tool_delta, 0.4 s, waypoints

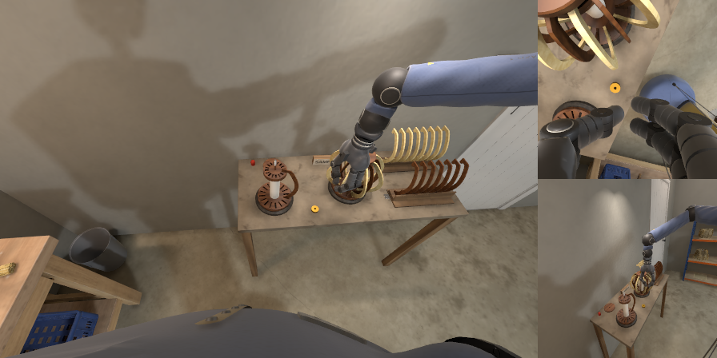R 249 654 474, -14 98 -10, 38 -4 -92, 7, tips 0 -16 177, 15 14 178, -15 14 178. Base. Head 8 53. Camera 870, 0 80 60, 100 0 0

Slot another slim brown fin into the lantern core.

R619577470504498531501t500499500i500500500m500500500 B500500500
